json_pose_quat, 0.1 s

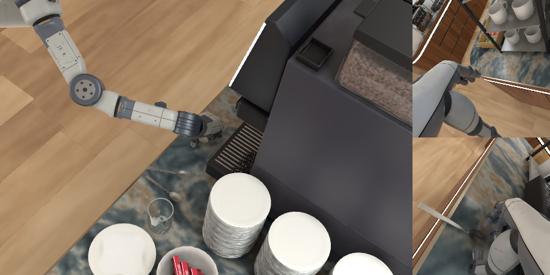R 484 -415 8, 4 -4 -100, 71 70 1, 21, tips 17 22 106, 17 72 108, 6 43 74, -10 40 66, -21 39 60. L 525 -82 388, 0 0 -100, -100 0 0, 96, tips 15 12 123, 21 -106 124, 4 -106 125, -13 -107 122, -28 -104 102. Camera 240 -1257 1322, 16 53 -83, 98 -15 10
{"right": {"position": [0.484, -0.415, 0.008], "rotation": [0.028, 0.384, 0.923, -0.009], "gripper": 0.021, "thumb": [0.017, 0.022, 0.106], "index": [0.017, 0.072, 0.108], "middle": [0.006, 0.043, 0.074], "ring": [-0.010, 0.040, 0.066], "little": [-0.021, 0.039, 0.060]}, "left": {"position": [0.525, -0.082, 0.388], "rotation": [0.000, -0.708, 0.707, 0.000], "gripper": 0.096, "thumb": [0.015, 0.012, 0.123], "index": [0.021, -0.106, 0.124], "middle": [0.004, -0.106, 0.125], "ring": [-0.013, -0.107, 0.122], "little": [-0.028, -0.104, 0.102]}}

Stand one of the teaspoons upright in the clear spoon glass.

{"right": {"position": [0.484, -0.415, 0.007], "rotation": [0.028, 0.376, 0.926, -0.009], "thumb": [0.016, 0.022, 0.106], "middle": [0.007, 0.044, 0.073], "ring": [-0.010, 0.041, 0.066]}}
